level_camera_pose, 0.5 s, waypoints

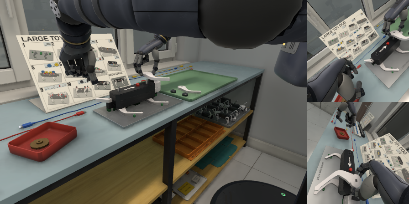R -23 177 775, -2 100 -2, -95 -2 -31, 35, tips 15 21 124, 24 72 125, 6 71 125, -10 42 56, -22 42 51. L -171 152 517, 14 99 9, 54 0 -84, 12, tips 18 -28 107, 18 -66 108, 7 -43 74, -10 -40 66, -21 -39 60. Base. Camera 1024, 1 37 93, 100 -2 0
R494544444498600498405498469035t500500500i500500500m500500500r500500500l500500500 L457538379514599509554500416012t500500500i500500500m500500500r500500500l500500500 B500500500

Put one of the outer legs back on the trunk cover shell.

R494549444498600498405498469020t501514497i499493499m500493498r500500501l501500500 Lr500500499l500500499
